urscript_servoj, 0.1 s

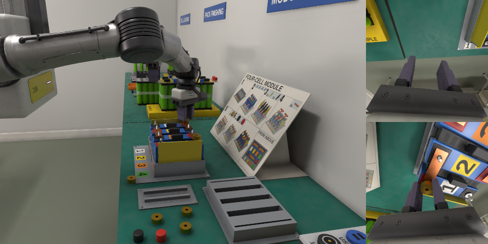R joints 103 10 -115 81 107 -70 122, 561 -1 881, 0 0 -100, -83 -56 1, 23. L joints 107 47 -98 116 102 -89 56, 460 199 989, 0 0 -100, -20 -98 0, 46. Torso joints 229. Base. Camera 413 -902 1164, 15 94 -32, 99 -15 2
servoj([1.7926, 0.1699, -2.0062, 1.4161, 1.8678, -1.2287, 2.1209]) # right
rq_move(192) # right
servoj([1.8589, 0.8259, -1.7108, 2.0195, 1.7747, -1.5516, 0.9751]) # left
rq_move(130) # left
set_torso([0.229])
set_base([0.000, 0.000, 0.0000])

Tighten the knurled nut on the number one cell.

servoj([1.8225, 0.1573, -2.0529, 1.4177, 1.9125, -1.1925, 2.5962]) # right
rq_move(165) # right
